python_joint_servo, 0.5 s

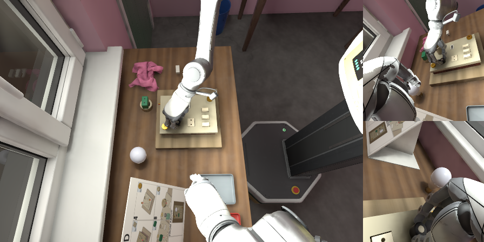R joints 84 39 -123 99 5 -24 103, 615 -23 85, 4 2 -100, 71 71 4, 14, tips 16 35 134, 27 66 135, 6 64 135, -11 46 60. L joints 117 82 -135 130 104 -16 -10, 533 270 287, 0 0 -100, -50 86 0, 74, tips 9 10 133, 16 -112 134, 6 -47 80, -11 -43 71. Torso joints 799. Base. Camera 578 290 871, 2 -37 -93, -100 0 -3
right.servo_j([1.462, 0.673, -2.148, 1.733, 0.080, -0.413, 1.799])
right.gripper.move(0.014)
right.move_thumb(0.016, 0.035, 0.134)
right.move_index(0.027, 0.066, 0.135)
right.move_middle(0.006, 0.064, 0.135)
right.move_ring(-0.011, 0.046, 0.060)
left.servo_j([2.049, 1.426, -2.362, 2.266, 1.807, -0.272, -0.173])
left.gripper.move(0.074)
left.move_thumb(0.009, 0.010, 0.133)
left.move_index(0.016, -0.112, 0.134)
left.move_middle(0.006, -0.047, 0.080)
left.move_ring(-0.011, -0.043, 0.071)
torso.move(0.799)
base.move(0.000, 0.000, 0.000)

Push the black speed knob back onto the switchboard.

right.servo_j([1.464, 0.674, -2.151, 1.735, 0.082, -0.413, 1.798])
right.gripper.move(0.019)
right.move_thumb(0.015, 0.031, 0.134)
right.move_index(0.027, 0.070, 0.134)
right.move_middle(0.006, 0.068, 0.135)
left.servo_j([2.049, 1.426, -2.363, 2.266, 1.805, -0.271, -0.172])
left.move_ring(-0.011, -0.044, 0.071)
